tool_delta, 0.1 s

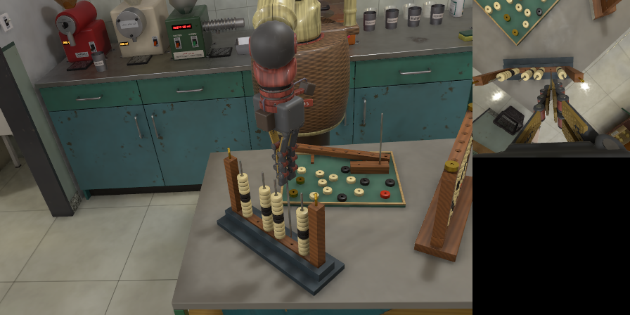R 36 517 719, 1 100 1, 66 0 -75, 3. Base. Camera 781, -7 54 84, 99 12 0

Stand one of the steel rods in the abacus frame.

R501500503500500500497 B500500500
